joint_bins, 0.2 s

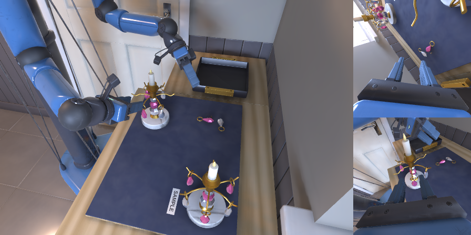R joints 38 -9 105 60 -110 85, 377 -218 176, 27 82 -50, 95 -31 0, 38. L joints -22 2 95 24 -48 33, 549 -48 164, 58 -56 -59, -7 69 -72, 42. Torso joints 833. Base. Camera 634 -731 668, -16 69 -71, 98 22 0

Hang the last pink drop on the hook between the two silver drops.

128 128 128 128 128 128 104 122 153 115 102 105 78 115 128 128 128 128
